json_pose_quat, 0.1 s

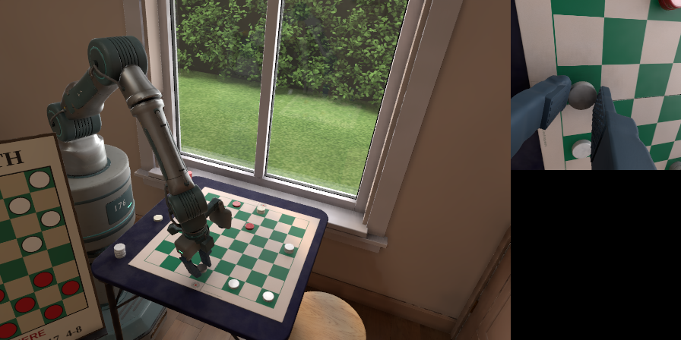R 563 -184 748, 7 23 -97, 34 91 24, 28. Base. Camera 856 -853 1484, -21 84 -50, 96 28 7
{"arm": {"position": [0.563, -0.184, 0.748], "rotation": [0.015, 0.174, 0.977, 0.118], "gripper": 0.028}, "base": [0.000, 0.000, 0.000]}

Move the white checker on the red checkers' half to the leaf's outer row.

{"arm": {"position": [0.572, -0.180, 0.752], "gripper": 0.019}}
